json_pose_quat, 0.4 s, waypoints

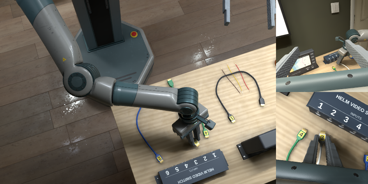R 741 164 32, 39 14 -91, 34 -94 0, 19. L 484 397 338, 91 -42 -7, -42 -91 1, 128. Camera 821 -101 1049, -31 12 -94, 34 94 1
{"right": {"position": [0.741, 0.164, 0.032], "rotation": [0.036, -0.963, -0.171, -0.207], "gripper": 0.019}, "left": {"position": [0.484, 0.397, 0.338], "rotation": [0.149, 0.716, -0.152, 0.665], "gripper": 0.128}}

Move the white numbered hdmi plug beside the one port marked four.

{"right": {"position": [0.749, 0.115, 0.023], "rotation": [0.020, -0.973, -0.096, -0.208], "gripper": 0.000}, "left": {"rotation": [0.149, 0.715, -0.153, 0.665]}}
